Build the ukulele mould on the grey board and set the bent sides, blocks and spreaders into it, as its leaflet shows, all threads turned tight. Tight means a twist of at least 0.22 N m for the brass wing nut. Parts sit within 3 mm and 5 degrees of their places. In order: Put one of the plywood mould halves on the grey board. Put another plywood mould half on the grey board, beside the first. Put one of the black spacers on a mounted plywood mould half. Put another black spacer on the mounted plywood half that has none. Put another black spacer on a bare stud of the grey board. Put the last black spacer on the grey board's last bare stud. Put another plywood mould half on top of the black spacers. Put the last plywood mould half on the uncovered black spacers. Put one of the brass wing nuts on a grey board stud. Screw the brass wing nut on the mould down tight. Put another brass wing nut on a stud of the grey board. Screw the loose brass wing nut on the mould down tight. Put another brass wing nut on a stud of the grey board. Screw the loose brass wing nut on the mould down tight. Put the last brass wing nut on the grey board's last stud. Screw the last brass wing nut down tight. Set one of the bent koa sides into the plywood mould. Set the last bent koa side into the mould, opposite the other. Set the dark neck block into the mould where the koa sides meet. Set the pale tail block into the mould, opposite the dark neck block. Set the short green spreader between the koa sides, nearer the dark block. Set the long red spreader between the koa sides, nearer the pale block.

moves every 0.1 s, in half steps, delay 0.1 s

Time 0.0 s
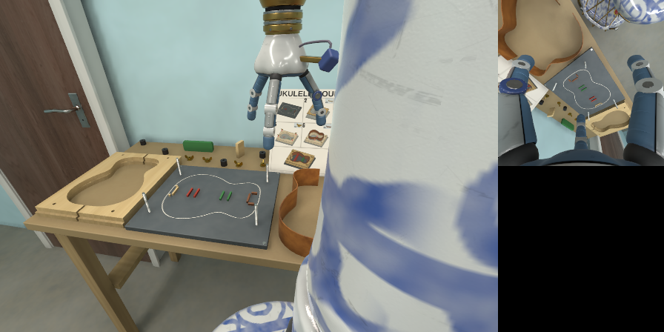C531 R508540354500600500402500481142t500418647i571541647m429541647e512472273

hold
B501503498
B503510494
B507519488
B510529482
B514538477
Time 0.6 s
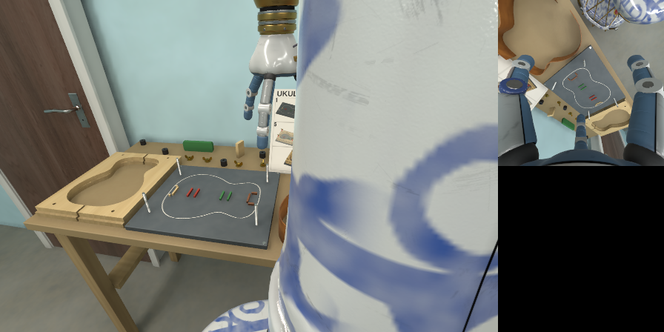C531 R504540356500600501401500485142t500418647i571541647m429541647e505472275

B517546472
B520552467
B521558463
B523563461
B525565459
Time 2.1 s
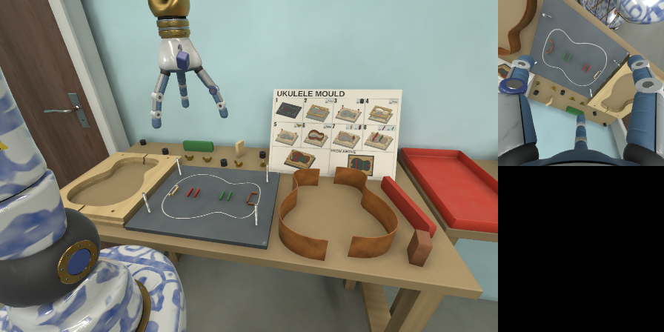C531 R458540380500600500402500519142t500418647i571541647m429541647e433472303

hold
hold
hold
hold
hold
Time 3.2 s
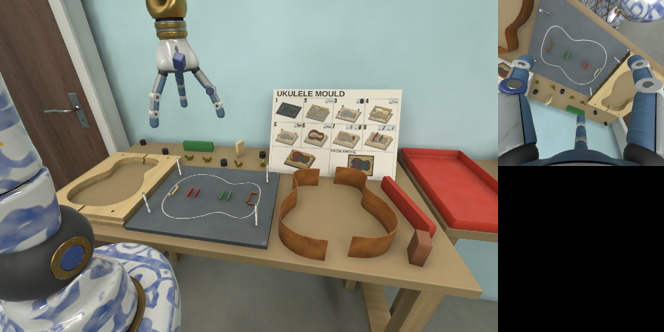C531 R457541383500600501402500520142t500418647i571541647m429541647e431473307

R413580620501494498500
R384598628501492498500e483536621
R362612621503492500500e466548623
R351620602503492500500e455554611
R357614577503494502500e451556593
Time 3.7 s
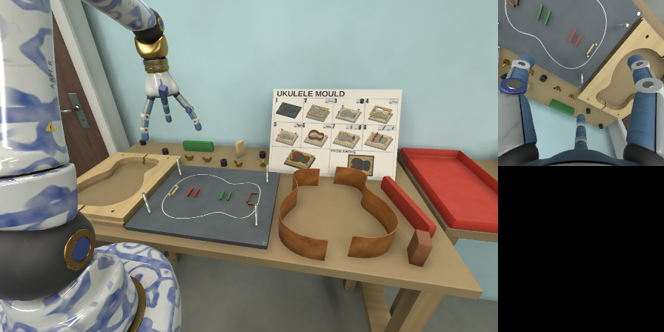C531 R432563412502600499401502514142t500418647i571541647m429541647e429480335

R378594550503494502500
R412566529503496502500
R456534511
R488510503
hold
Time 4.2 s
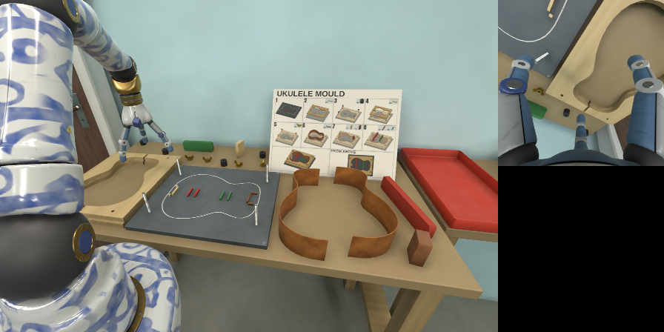C531 R406584425501600499401501510142t500418647i571541647m429541647e419492351

R500500500
hold
R500506500t500505500i495497500m505497500
R500520500t500511500i491495500m510495500
R500530500t500512500i490494500m510494500
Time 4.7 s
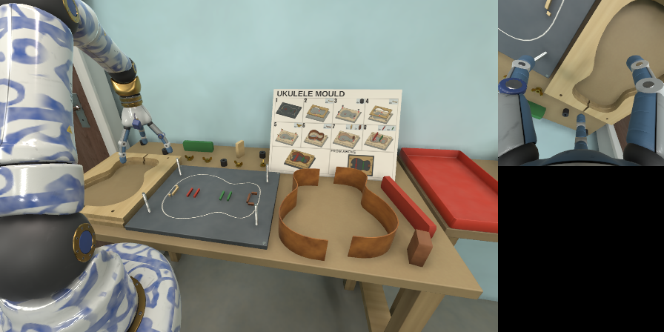C531 R405585425500600500400500510141t500421647i568539647m432539647e419492351

R502534501t500510500i491495500m509495500
R502524501t500507500i491495500m509494500
R500512500t500505500i491495500m508495500
Rt500505500i497498500m503498500
Rt500506500i497498500m503498500
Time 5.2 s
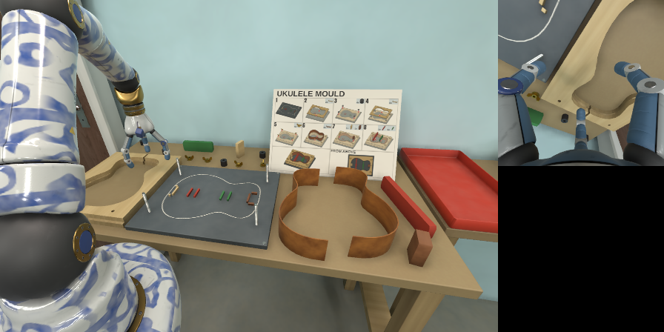C531 R405591425500600500400500510109t500435647i554531647m446531647e419493353

Rt500501500i494496500m507496500
Rt500498500i499499500m501499500
Rt500502500i500500499m500500499
R500504500t500509500i491495500m509495500
R500514500t500502500i499500500m501500500
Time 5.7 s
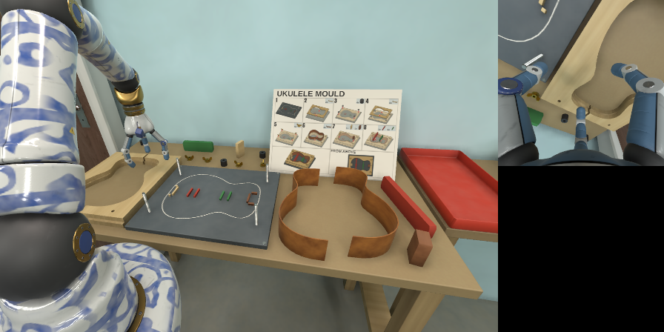C531 R405591425500600500400500510100t500441647i550529647m450528647e419493353

R499528502t500500499i502501500m498501500
R499542504
R499550504t500499500
R499554502502500501500i501501500
R499546502
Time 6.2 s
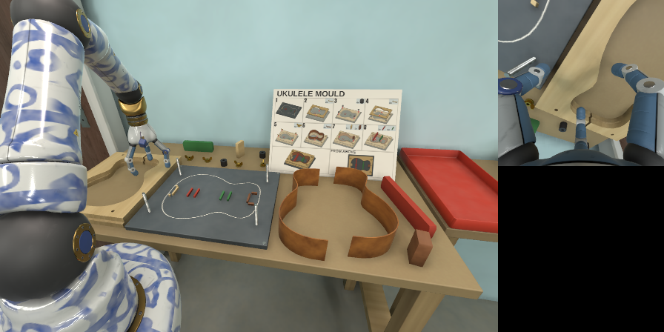C531 R405602426500600500400500510102t500440647i551529647m449529647e418498358

R500538500
R500528500
R501518498
hold
R500502500
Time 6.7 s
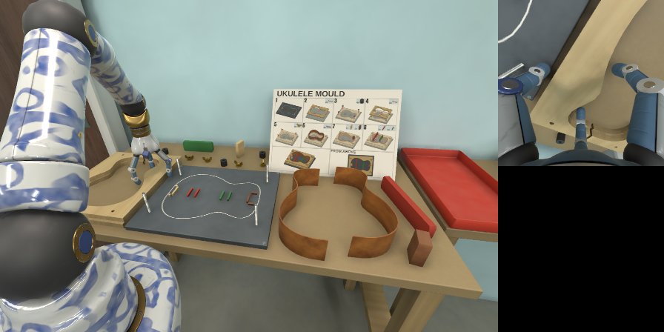C531 R405609426500600500400500510103t500440647i551530647m449529647e418500360

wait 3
Rt500506500i496498500m504498500
hold
Ri496498500m504498500
Ri496498500m504498500
Ri496497500m504498500
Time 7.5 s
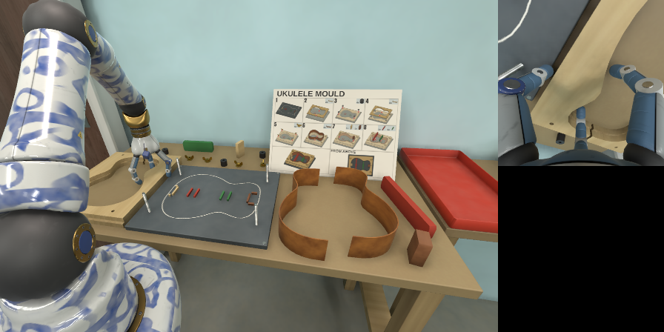C531 R405609426500600500400500510094t500445647i548528647m452527647e418500360

Rt500501500i496497500m504498500
Rt500502500i496497500m504498500
Rt500503500i496498500m504497500
Rt500504500i496498500m504497500
Rt500504500i496498500m504497500
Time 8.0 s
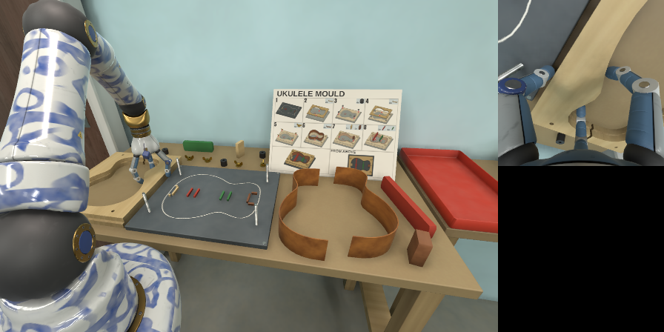C531 R405609426500600500400500510084t500448647i542524647m458524647e418500360

Rt500500499i496498500m504498500
Rt500499500i496498500m500501500
Rt500501500i499499500m501499500
Rt500511499i489493498m511493498
Rt500520497i478487494m523486494
Rt500525495i471483489m529483490
Ri473483490m527483491
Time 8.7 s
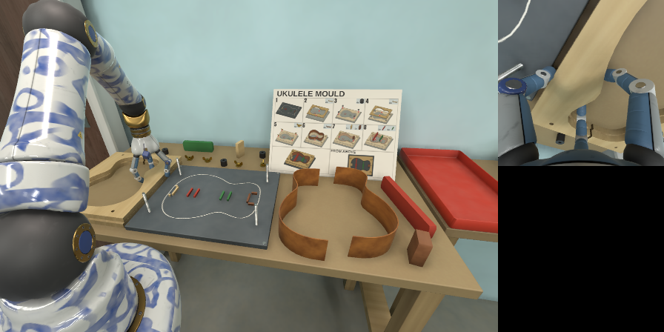C531 R405609426500600500400500510075t500450646i536523646m463523646e418500360

Rt500525495m524482491
Rt500524495i478482491m522482492
Rm522481492
hold
R500490500
R500478500i478481491m521480492
R502456497500502500500
R506432495500504500500i479481491
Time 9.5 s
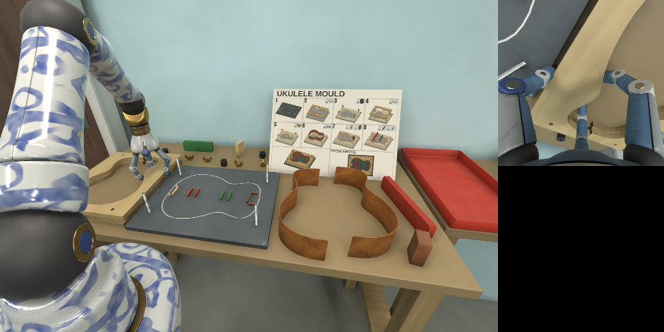C531 R405606426500600501401500510073t500449646i534522646m465523646e418499359

R518418483500512500500
R536418467497526500500
R559434447497540500500i480481492m520481492
R578458431498554499500
R591478418498564499500
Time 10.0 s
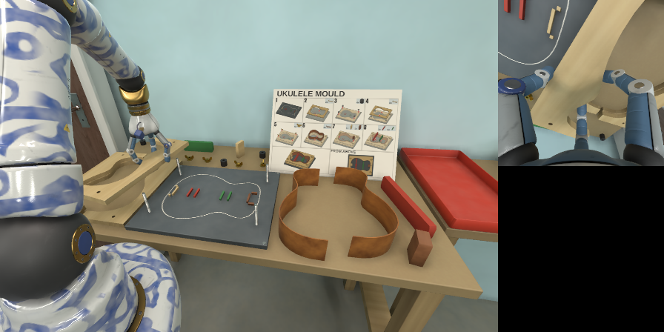C531 R414588418500600501405500532073t500449646i534521646m465522646e422489348

R598490412497570500500
R601496408497572500500
R601498408497572500500i481481492m519480493
R601500408498572499500
R601500408498572499500
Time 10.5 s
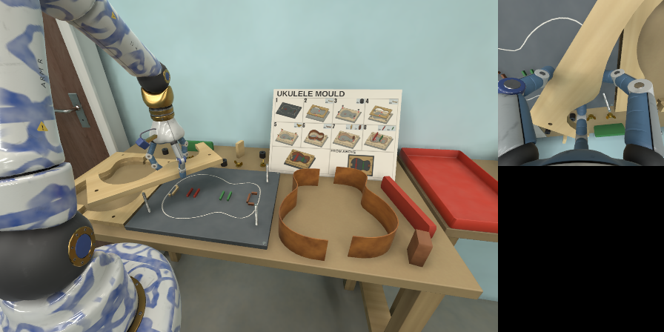C531 R439586395500600501442499582073t500448646i534521646m465522646e428478330

R599500407497572500500
R598500409497572500500
R589506420497564500500
R572514436498550499500i482481492m518481493
R547518458498534499500
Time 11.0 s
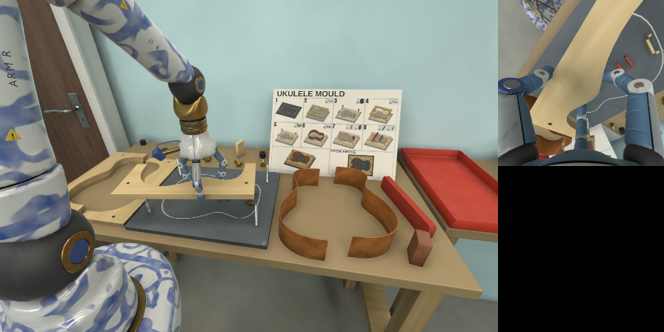C531 R465588372499600501503499600073t500448646i534520646m465521646e434474316

R523516477
R509510492498506499500m517480493
hold
hold
Ri483481492m516480493
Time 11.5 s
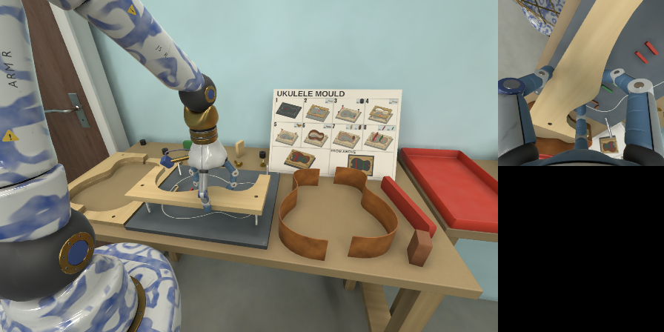C531 R468590369500600500511500599073t500447646i534520646m465521646e434475317

hold
hold
R500500497
R498500496499498502500i484480493
R498500496
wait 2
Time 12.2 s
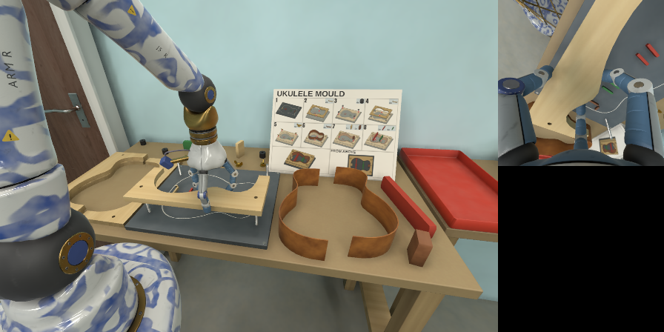C531 R468591368500600500510500600073t500447646i535519646m464520646e434475317

Ri485481493m515481494
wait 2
R500500500
R500502500500500503500
R500504500i485480493m514480494
R500504500
R498504499
R498506499
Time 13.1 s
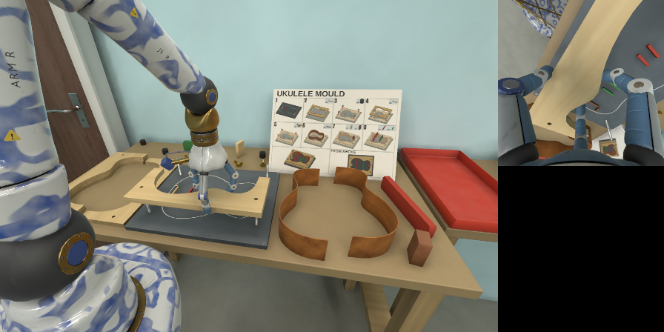C531 R468592368499600500510500600073t500447646i534519646m464520646e435475318

R500506500
R500506500
R500506500i486480494m513480494
R500504500
R500502500
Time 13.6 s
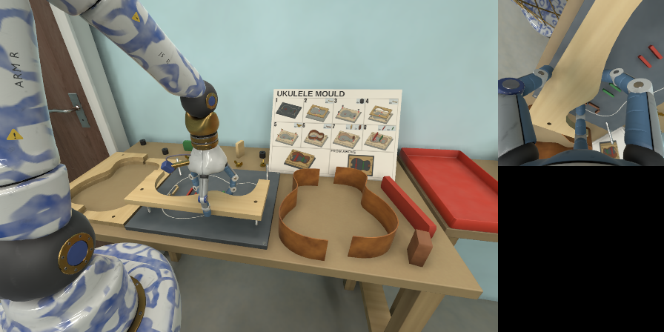C531 R468594368499600500510500600073t500446646i534519646m464520646e435475319

hold
hold
hold
R500504500
R500514500
R501526498
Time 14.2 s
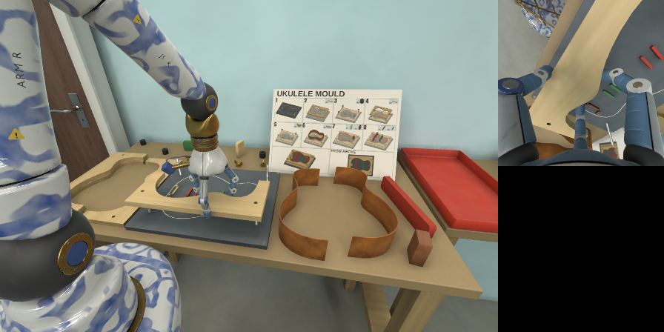C531 R468595368499600500510500600073t500446646i534519646m464519646e435475320

R501534498
R500540500e504512538
R500542500
R498538499
R498530499
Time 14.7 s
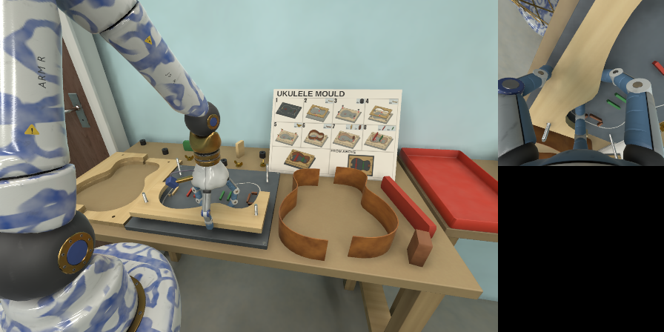C531 R468605368498600499510501600073t500446646i534519646m464519646e437478329

R498518499
R500508500
R501502498
hold
hold
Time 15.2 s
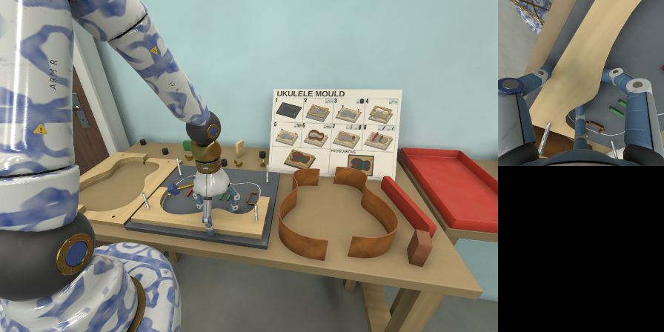C531 R468609368499600500510500600073t500446646i534519646m464519646e438480332

hold
R500500500t500514499i492492497m508492498
Rt500499500i500500501m501500500
Ri501500500m499500500
R500498500t500499500i501500500m498500500
R500490500t500499500i502500500m498500500
R500478500t500498500i502501500m497501500
R498458499t500492500i512507499m488507500
R500442500t500493500i513508499
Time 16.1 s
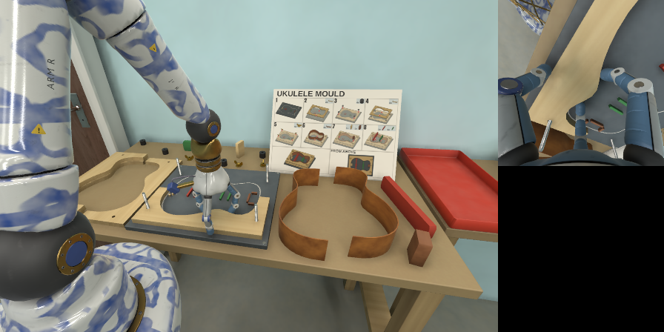C531 R468607368498600500510500600079t500443646i537520647m462521646e437479331

R500444500t500497500m491506500
R502458501t500503500i505504500
R502476501t500505500
Rt500505500
hold
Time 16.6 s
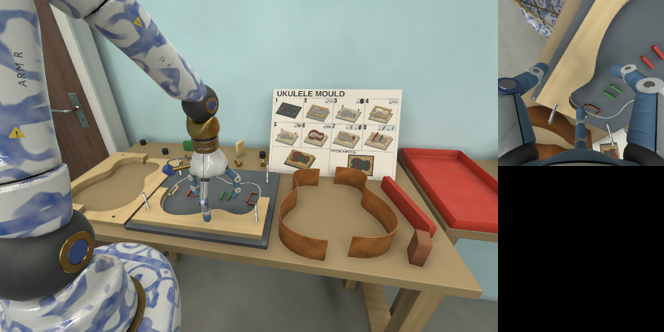C531 R468595368498600500510500600100t500440646i549528646m451528646e435476321

hold
R483500509500490500500t500498500i502501500m498502500
R463498522500478500500
R434498540500460500500
R410496555502446501500
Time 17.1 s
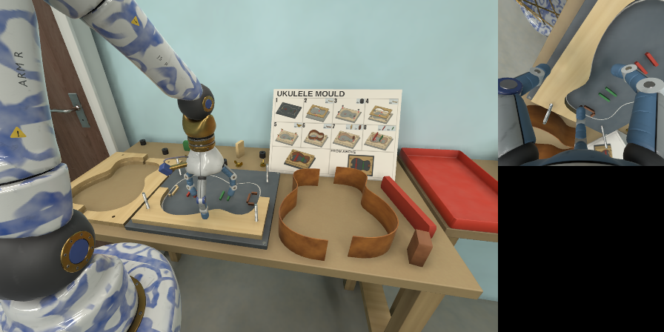C531 R463595371499600500499500600101t500441646i551529646m449529646e433476322

R393496567502436501500
R386496569502432501500
R384496569502430501500
R384496569502430501500
R385496571502430501500
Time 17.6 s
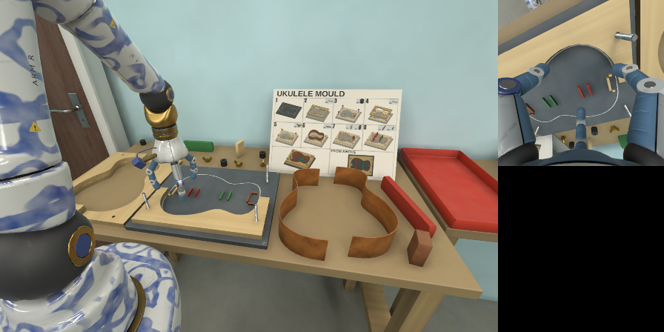C531 R438594386499600499449500586102t500440646i551529646m449530646e428477327

R385498571502430501500
R385496571503430502500
R384496569503430502500e463530552
R384496569502430501500e460536555
R384498572502430501500e460544558
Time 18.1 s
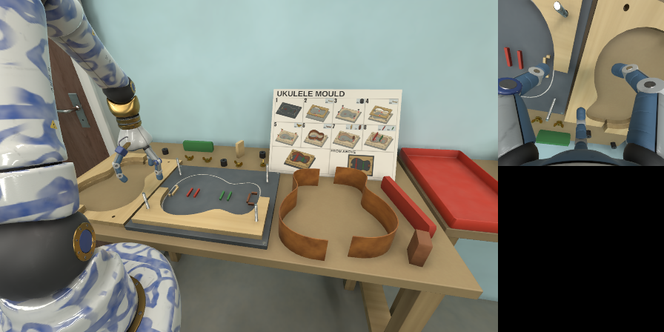C531 R407593404500600499408500539102t500440646i551529646m449530646e420483340

R385498571502430501500
R385498571502430501500
R385496571502430501500
R385498571503430502500
R389498569503434502500
